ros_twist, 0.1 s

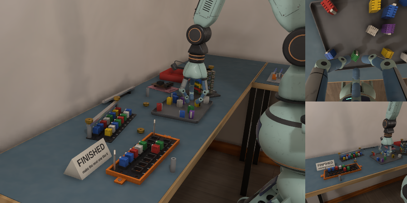R 331 -20 64, 1 0 -100, -56 -83 -1, 28, tips 0 -22 146, 19 11 146, -19 11 146. Base. Camera -42 1105 465, 41 -85 -34, -89 -45 5

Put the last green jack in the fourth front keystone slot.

twist: {linear: {x: 0.010, y: 0.006, z: -0.061}, angular: {x: 0.00, y: -0.01, z: 0.08}}
gripper: {position: 0.028}
thumb: {thumb_x: 0.000, thumb_y: 0.000, thumb_z: 0.000}
index: {index_x: 0.000, index_y: 0.000, index_z: 0.000}
middle: {middle_x: 0.000, middle_y: 0.000, middle_z: 0.000}
cmd_vel: {linear: {x: 0.000, y: 0.000}, angular: {z: 0.00}}
